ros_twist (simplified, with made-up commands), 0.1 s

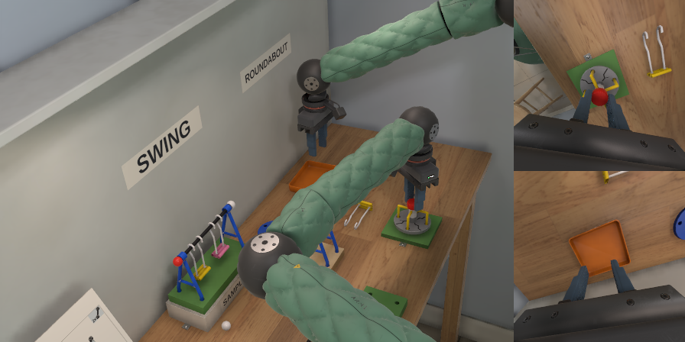R 847 -477 116, 0 0 -100, 1 100 0, 42. L 543 -411 84, 0 -1 -100, 85 -53 0, 27. Base. Camera 114 689 980, 53 -64 -56, -81 -58 -10

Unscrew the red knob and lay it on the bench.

right_twist: {linear: {x: 0.000, y: 0.000, z: 0.000}, angular: {x: 0.00, y: 0.00, z: 0.00}}
right_gripper: {position: 0.042}
left_twist: {linear: {x: 0.000, y: -0.001, z: 0.000}, angular: {x: 0.08, y: 0.00, z: 1.99}}
left_gripper: {position: 0.017}
cmd_vel: {linear: {x: 0.000, y: 0.000}, angular: {z: 0.00}}
